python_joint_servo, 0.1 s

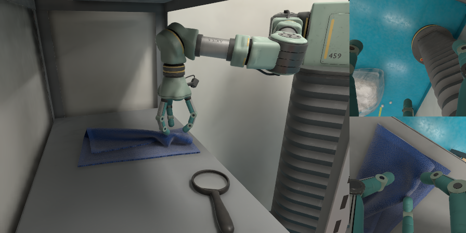R joints 80 -9 81 86 59 120 20, 503 -445 1004, -1 1 -100, 73 69 0, 48, tips 0 -33 147, 27 16 147, -27 16 147. L joints 112 36 -96 116 -106 108 -45, 418 142 1151, 0 0 -100, 0 -100 0, 142, tips 0 82 147, 71 -41 147, -71 -41 147. Torso joints 449. Camera 1093 -154 1275, -84 -42 -34, -44 90 0
right.servo_j([1.399, -0.162, 1.412, 1.501, 1.034, 2.094, 0.358])
right.gripper.move(0.048)
right.move_thumb(0.000, -0.033, 0.147)
right.move_index(0.027, 0.016, 0.147)
right.move_middle(-0.027, 0.016, 0.147)
left.servo_j([1.947, 0.636, -1.669, 2.033, -1.849, 1.883, -0.791])
left.gripper.move(0.142)
left.move_thumb(0.000, 0.082, 0.147)
left.move_index(0.071, -0.041, 0.147)
left.move_middle(-0.071, -0.041, 0.147)
torso.move(0.449)

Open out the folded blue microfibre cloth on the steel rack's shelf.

right.servo_j([1.411, -0.164, 1.412, 1.501, 1.033, 2.080, 0.376])
right.gripper.move(0.051)
right.move_thumb(0.000, -0.034, 0.147)
right.move_index(0.029, 0.017, 0.147)
right.move_middle(-0.029, 0.017, 0.147)
left.servo_j([1.946, 0.636, -1.669, 2.034, -1.849, 1.882, -0.790])
